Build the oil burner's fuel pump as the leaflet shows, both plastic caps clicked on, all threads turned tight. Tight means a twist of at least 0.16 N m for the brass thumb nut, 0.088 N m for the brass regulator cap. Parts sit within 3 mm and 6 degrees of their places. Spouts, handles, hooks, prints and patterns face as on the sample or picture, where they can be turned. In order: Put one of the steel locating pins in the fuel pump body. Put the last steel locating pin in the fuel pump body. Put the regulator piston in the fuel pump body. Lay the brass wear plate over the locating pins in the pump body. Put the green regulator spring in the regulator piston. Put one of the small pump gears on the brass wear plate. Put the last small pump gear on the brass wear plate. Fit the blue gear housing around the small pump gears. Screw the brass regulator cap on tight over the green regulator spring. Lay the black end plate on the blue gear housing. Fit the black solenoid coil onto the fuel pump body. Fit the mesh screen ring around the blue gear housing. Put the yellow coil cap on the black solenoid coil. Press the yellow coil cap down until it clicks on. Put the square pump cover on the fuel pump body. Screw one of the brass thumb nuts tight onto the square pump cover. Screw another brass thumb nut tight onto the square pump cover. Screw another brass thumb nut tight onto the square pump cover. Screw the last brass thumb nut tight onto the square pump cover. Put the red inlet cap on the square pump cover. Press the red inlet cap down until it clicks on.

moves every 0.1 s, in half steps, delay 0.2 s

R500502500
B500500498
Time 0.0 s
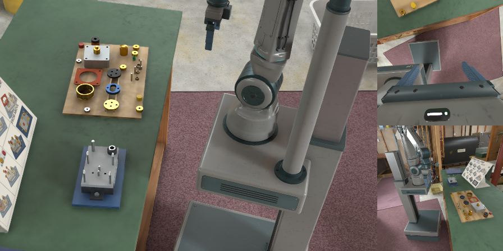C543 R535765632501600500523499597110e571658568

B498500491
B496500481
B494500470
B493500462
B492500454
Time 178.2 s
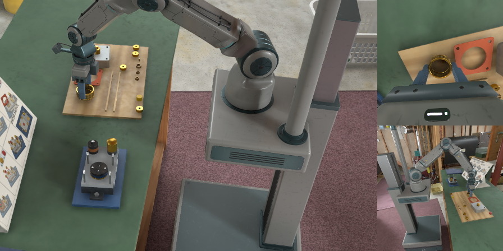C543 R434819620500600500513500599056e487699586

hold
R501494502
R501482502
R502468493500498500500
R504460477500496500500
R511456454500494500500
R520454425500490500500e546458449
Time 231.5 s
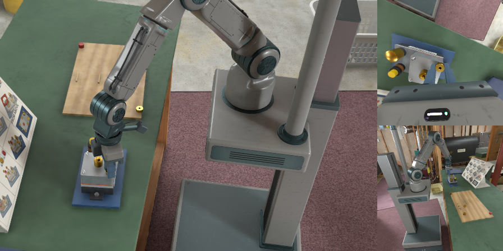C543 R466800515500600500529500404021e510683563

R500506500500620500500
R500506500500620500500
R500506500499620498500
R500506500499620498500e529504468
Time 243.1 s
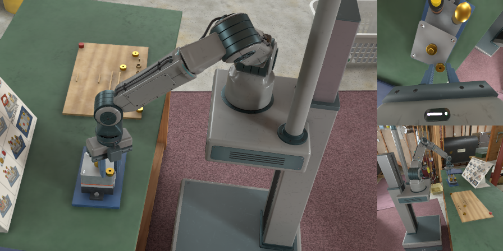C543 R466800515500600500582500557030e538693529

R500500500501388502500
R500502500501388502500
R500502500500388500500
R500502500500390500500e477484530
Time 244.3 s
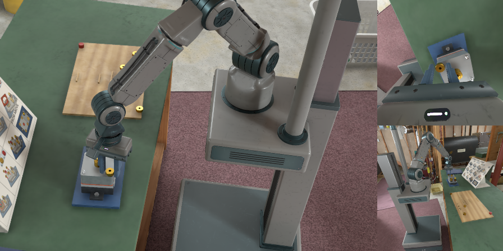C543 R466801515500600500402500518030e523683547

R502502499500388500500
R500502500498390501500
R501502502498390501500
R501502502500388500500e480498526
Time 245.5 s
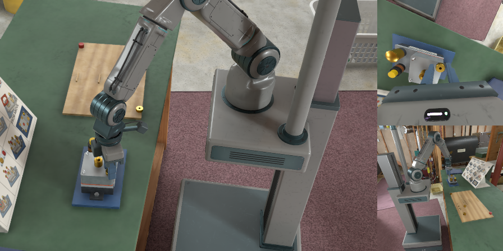C543 R466801515500600501541501409030e509683563

hold
R500502500498500501480
R500502500
hold
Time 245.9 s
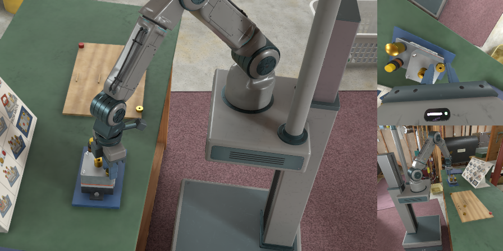C543 R466801515500600501550501413030e509683564

hold
R500502500500508500500
R500502500500544500500
R500502500500584500500
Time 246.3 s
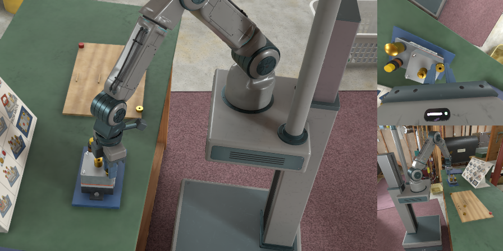C543 R466801515500600500550501413021e509683564

R500502500500608500500
R500502500499612498500e528496471
R500502500499612498500
R500502500500612500500
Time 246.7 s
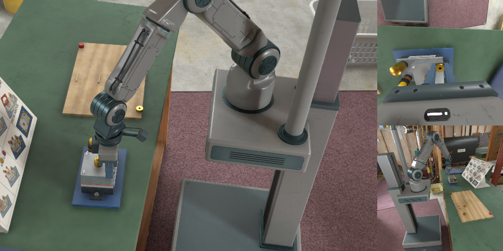C543 R466801515500600500504500400021e512683561

R500502500502614499500
R500502500502614499500
R500502500502612499500e528500471
R500502500499612498500
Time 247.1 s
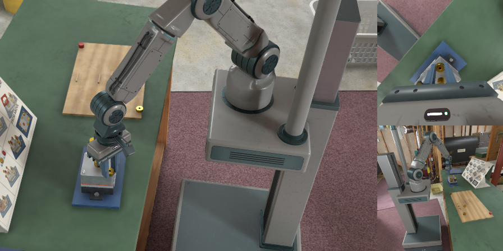C543 R466801515500600500424500434021e517682555

R500502500499612498500
R500502500501612497500e527504469
R500502500501612497500
R500502500501614497500
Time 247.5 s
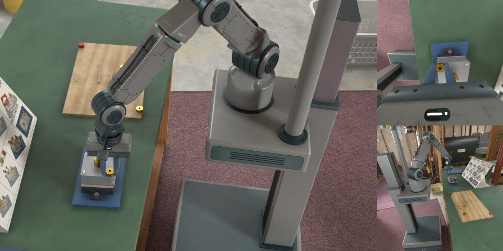C543 R466801515500600499400500507021e521683549

R500502500499614498500
R500502500499612498500e527510469
R500502500499612498500
R500502500499612498500
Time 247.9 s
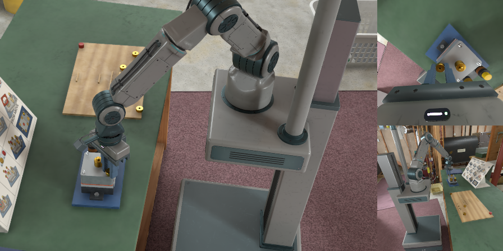C543 R466801515500600500436500576021e527685543

R500502500499612498500
R500502500499612498500e527516469
R500502500499614498500
R500502500500614500500
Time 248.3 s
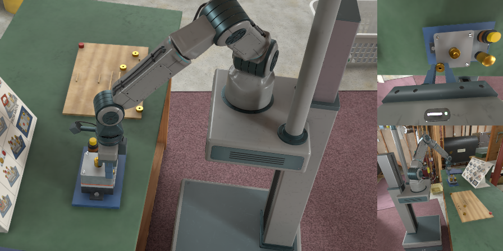C543 R466801515499600500509500600021e532687536

R500502500500612500500
R500502500500612500500e526524467
R500502500499612498500
R500502500499612498500
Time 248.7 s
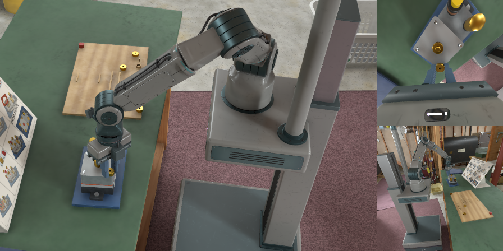C543 R466801515499600500577501564021e537692530

R500502500499612498500e523530468
R500502500501614497500
R500502500501614497500
R500502500499606498500
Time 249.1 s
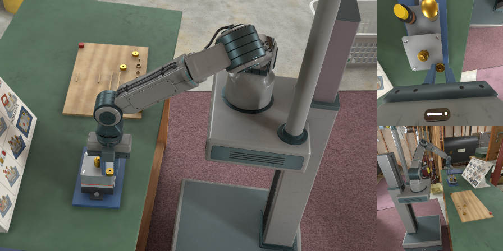C543 R466801515499600500599501490021e542697523

R500502500500568500500
R500502500500528500500
hold
hold
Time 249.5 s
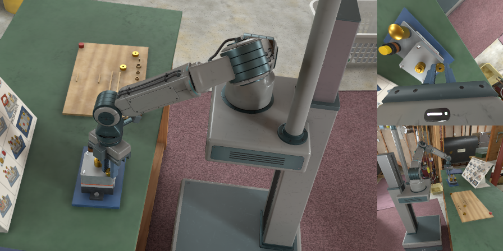C543 R466801515499600500576501435021e545703519

R500502500500494500510e502502499
R500502500500482500500
R500502500500446500500
R499502503500412500500
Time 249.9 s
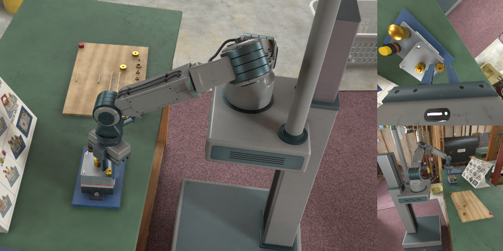C543 R466801515499600500577501437031e545703518

R499502503500392500500
R501502502500390500500e482468528
R500502500500388500500
R500502500500388500500
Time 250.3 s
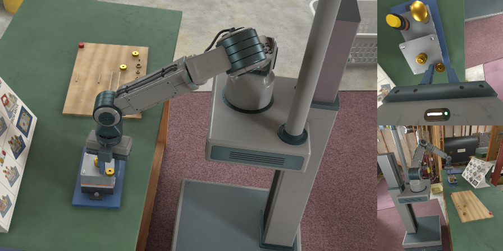C543 R466801515500600500600500492031e542699522

R500502500498388501500
R501500502498390501500e482472532
R501502502501390502500
R500502500501388502500
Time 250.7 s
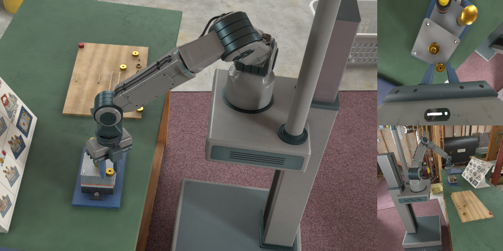C543 R466801515500600500576500565031e538693528

R499502498500388500500
R500502500500388500500
R500502500500390500500e479482531
R501502502500390500500
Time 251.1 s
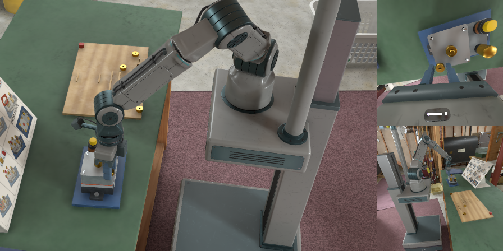C543 R466801515500600500508500600031e533688535

R501500502500388500500
R500502500500388500500
R500502500498388501500e479488531
R500502500500390500500
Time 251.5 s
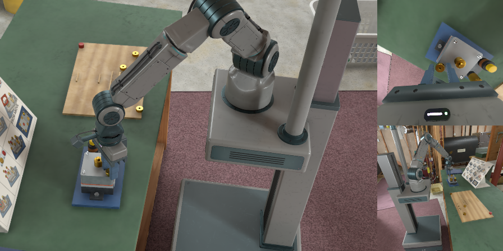C543 R466801515500600500435500576031e528685541

R503502501500390500500
R500500500500390500500
R500502500498388501500
R500502500498388501500
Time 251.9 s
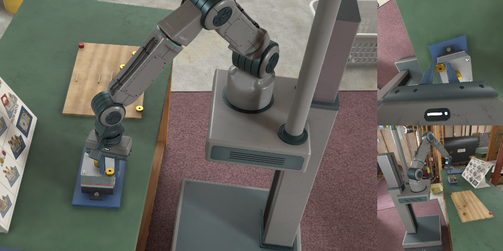C543 R466801515500600500400500509031e523684547

R501502502500388500500e482496526
R501502502500390500500
R500502500500390500500
R500502500500392500500
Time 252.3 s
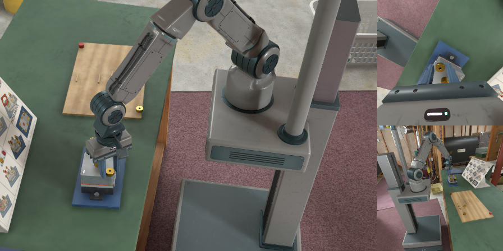C543 R466801515501600500423501436031e518683553

R500502500500402500500
R500502500498416501500
R501502502498436501500e493498515
R501502502500456500500
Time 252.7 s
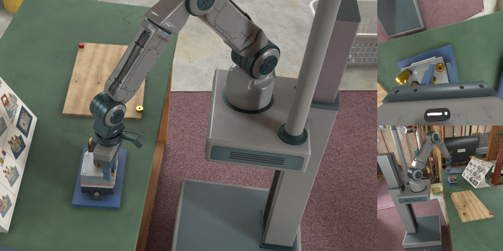C543 R466801515501600501485501401031e513683559

R502502499500478500500
R500502500500492500500
hold
R500502500500500500480
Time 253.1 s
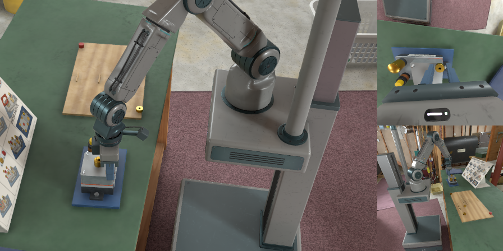C543 R466801515500600500512500401031e512683561

hold
hold
hold
hold
hold
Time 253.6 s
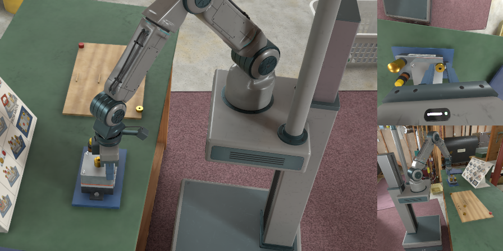C543 R466801515500600500513500401022e512683561

R500502500500508500500
R500502500500544500500
R500502500500584500500
R500502500500608500500
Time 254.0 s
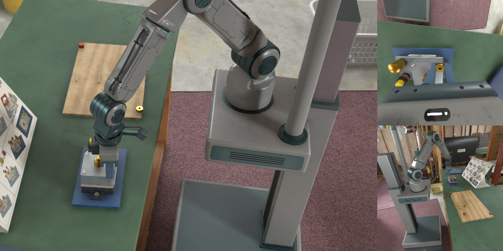C543 R466801515500600500508500400021e512683561

R500502500500612500500
R500502500500612500500e529498468
R500502500500614500500
R500502500502614499500
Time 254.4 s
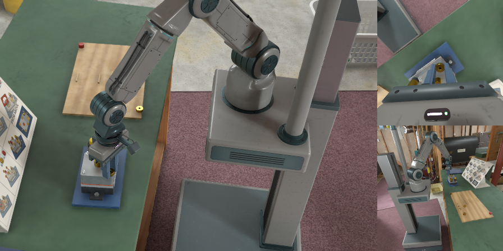C543 R466801515500600500439500421021e515683556

R500502500502612499500
R500502500499612498500
R500502500499612498500e527504469
R500502500501612497500
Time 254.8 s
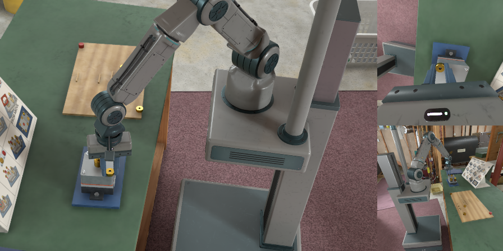C543 R466801515500600500401500488021e520683550

R500502500501612497500
R500502500501612497500
R500502500499612498500
R500502500499614498500e529512468
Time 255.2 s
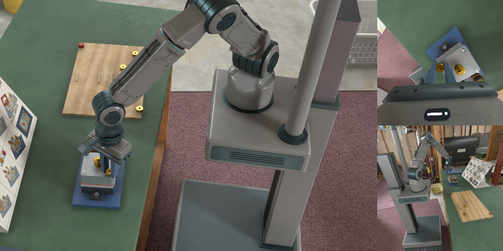C543 R466801515500600500422500562021e526684544

R500502500499614498500
R500502500499612498500
R500502500499612498500
R500502500499612498500
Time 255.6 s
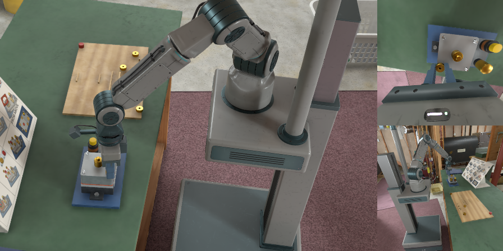C543 R466801515499600500490500599021e531687537

R500502500499612498500e528522466
R500502500500612500500
R500502500500610500500
R500502500500600500500
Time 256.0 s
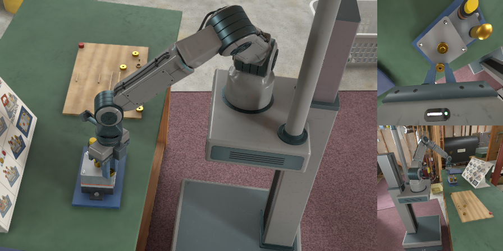C543 R466801515500600500563500578021e536691531

R500502500500586500500
R500502500500564500500
R500502500500544500500e512512485
R500502500499524498500
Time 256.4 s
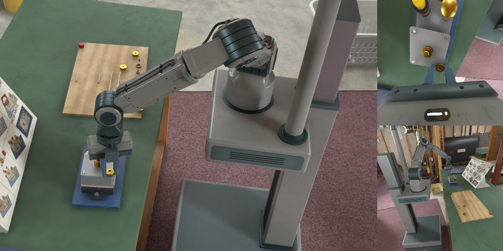C543 R466801515499600500597501522021e540695526

hold
hold
R500502500502528499500
R500502500502558499500
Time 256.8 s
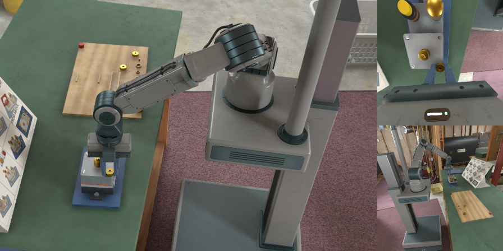C543 R466801515500600500600500508021e541697524

R500502500502574499500
R500502500500570500500e517522481
R500502500500546500500
R500502500500520500500
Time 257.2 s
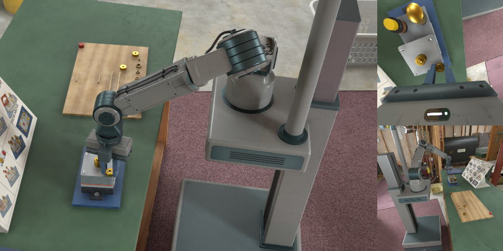C543 R466801515500600500596500471021e543699522

hold
hold
R500502500500530500500
R500502500500560500500
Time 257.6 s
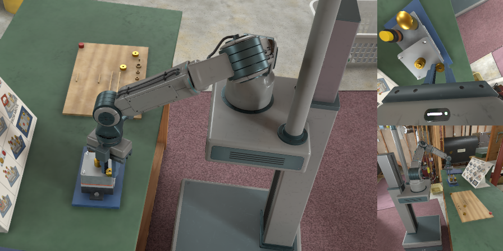C543 R466801515500600500591500458021e544702520

R500502500500576500500
R500502500499572498500
R500502500499548498500
hold
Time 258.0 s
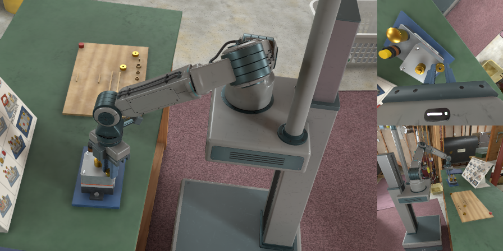C543 R466801515499600500573501431021e545704518

R500502500500506500500
hold
R500502500500504500510
R500502500500502500507
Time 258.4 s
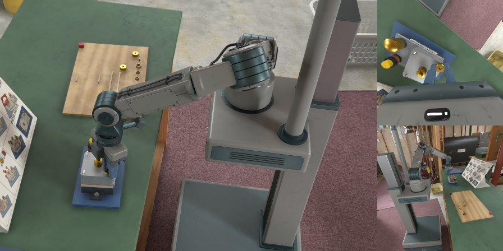C543 R466801515500600500558500418021e546705517

hold
hold
R501500502
R501490502e506498500
R499476504500498500500
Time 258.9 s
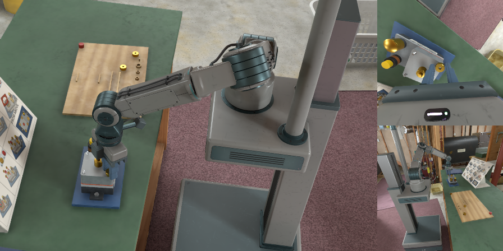C543 R466801515500600500557500418028e546705517

R501462521500490500500
R501456544500480500509
R502462576500468500500
R501472597500462500500
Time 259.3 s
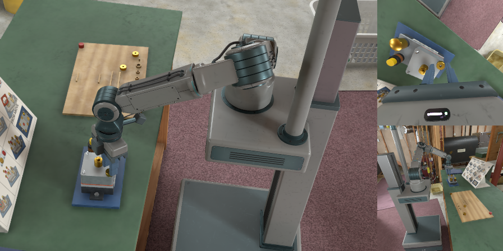C543 R466796517500600500559501419028e547703518

R502484612500460500500e483446547
R503494614500460500500e479452548
R503500614500460500500e473456550
R503502614500460500500
